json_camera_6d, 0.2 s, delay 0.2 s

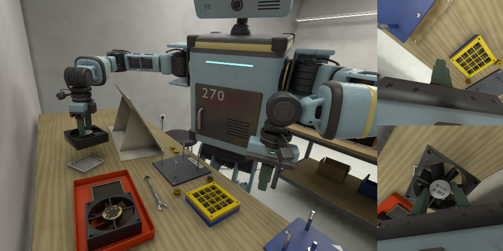R -408 20 756, -7 93 35, -8 -36 93, 49. L 195 156 500, -8 94 34, -92 -20 33, 0. Base. Camera 432, 8 -94 -34
{"right": {"position": [-0.408, 0.020, 0.756], "rotation": [-0.994, -0.038, -0.099, -0.079, -0.357, 0.931], "gripper": 0.049}, "left": {"position": [0.195, 0.156, 0.500], "rotation": [-0.382, 0.286, -0.879, -0.920, -0.202, 0.335], "gripper": 0.000}, "base": [0.000, 0.000, 0.000]}

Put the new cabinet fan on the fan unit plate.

{"right": {"position": [-0.326, 0.028, 0.697], "rotation": [-0.986, -0.013, -0.168, -0.153, -0.353, 0.923], "gripper": 0.038}, "left": {"position": [0.195, 0.156, 0.500], "rotation": [-0.382, 0.286, -0.879, -0.920, -0.202, 0.335], "gripper": 0.000}, "base": [0.000, 0.000, 0.000]}
